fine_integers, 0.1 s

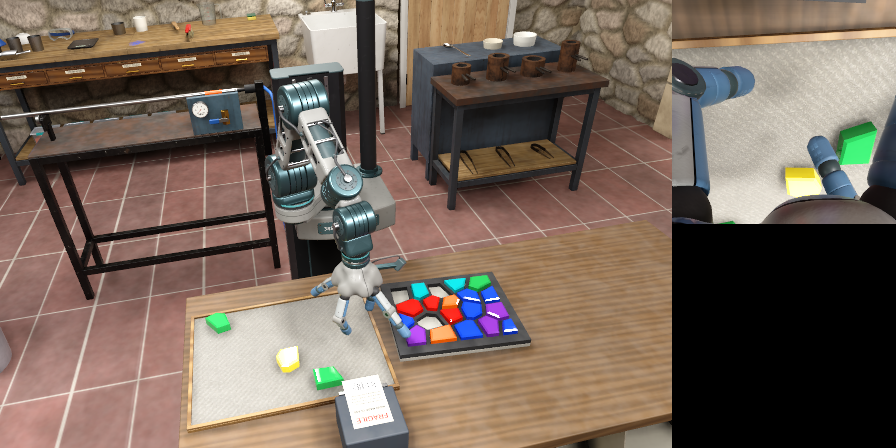R 546 -19 892, 0 0 -100, 67 -74 0, 70, tips 0 -44 157, 124 0 138, 0 44 157, -124 0 138. Base. Camera 1409 -202 1729, -82 14 -55, 20 98 -5
54593,-1865,89215,-29300,-11294,-38,6973,0,-4440,15742,12374,0,13841,0,4433,15745,-12401,0,13803,0,0,0

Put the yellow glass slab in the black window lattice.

55124,-6158,89206,-27507,-15141,-34,6972,0,-4446,15738,12422,0,13828,0,4468,15731,-12373,0,13842,13,1,2
